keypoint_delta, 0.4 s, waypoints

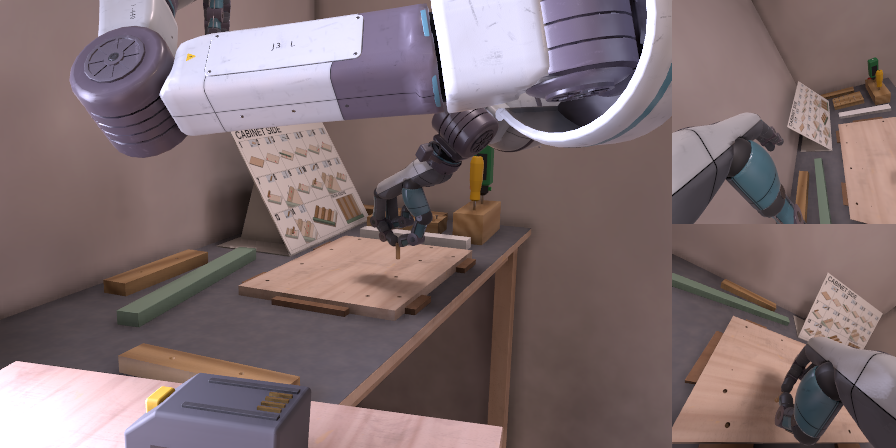R 114 320 1288, 0 100 0, -68 -1 73, 0, tips 24 46 133, 28 67 136, 9 55 81. L -202 -54 1300, 0 100 0, 10 0 -100, 119, tips 21 14 152, 30 -130 154, 6 -130 154. Base. Camera 1259, 0 21 98, 100 0 0

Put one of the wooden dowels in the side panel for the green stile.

R498520433501500499499500497t501503499i501498498m500499500 L500499499501501501501500501t500500500i500500500m500500500 B500500500
